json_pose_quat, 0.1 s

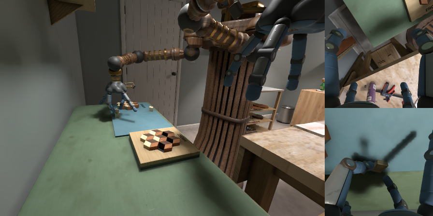R 699 -275 70, 0 0 -100, 89 46 0, 39, tips 0 -29 178, 144 0 159, 0 29 179, -144 0 159. L 633 527 335, 0 0 -100, 0 -100 0, 195, tips 0 110 179, 110 0 179, 0 -110 179, -110 0 179. Base. Camera 1018 635 377, -58 -76 -30, -80 59 4
{"right": {"position": [0.699, -0.275, 0.070], "rotation": [0.000, -0.519, -0.855, 0.001], "gripper": 0.039, "thumb": [0.000, -0.029, 0.178], "index": [0.144, 0.000, 0.159], "middle": [0.000, 0.029, 0.179], "ring": [-0.144, 0.000, 0.159]}, "left": {"position": [0.633, 0.527, 0.335], "rotation": [0.001, -1.000, 0.000, 0.001], "gripper": 0.195, "thumb": [0.000, 0.110, 0.179], "index": [0.110, 0.000, 0.179], "middle": [0.000, -0.110, 0.179], "ring": [-0.110, 0.000, 0.179]}, "base": [0.000, 0.000, 0.000]}

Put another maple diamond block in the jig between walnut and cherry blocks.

{"right": {"position": [0.699, -0.275, 0.066], "index": [0.147, 0.000, 0.157], "ring": [-0.147, 0.000, 0.157]}}
